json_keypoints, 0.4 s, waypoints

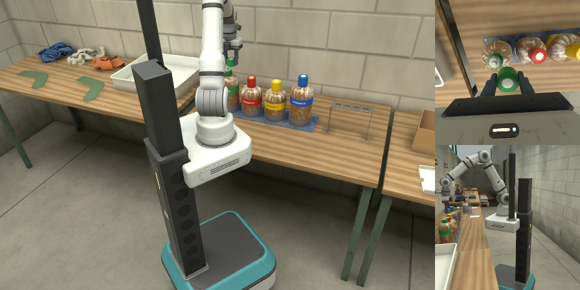R 380 395 289, 2 1 -100, 56 -83 1, 44. Base. Camera -425 -978 966, 36 72 -60, 87 -49 -8
{"arm": {"points": [377.3, 394.7, 409.1, 361.9, 422.0, 288.9, 397.5, 368.6, 289.3]}, "base": [0.0, 0.0, 0.000]}

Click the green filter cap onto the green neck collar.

{"arm": {"points": [376.6, 432.9, 409.8, 363.0, 456.7, 289.8, 393.3, 411.4, 289.8]}}
